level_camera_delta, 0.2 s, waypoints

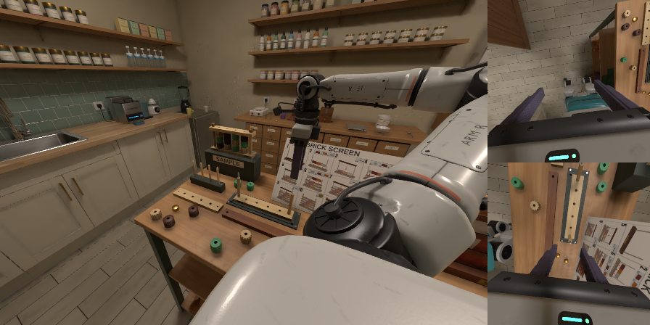R 181 290 475, 1 100 1, 46 -1 89, 58. L -299 34 -33, 0 100 0, 45 0 89, 128. Base. Head -63 29. Camera 526, 0 48 88, 100 0 0

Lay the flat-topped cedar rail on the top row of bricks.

R463521479500499501500 L500500500 B500500500
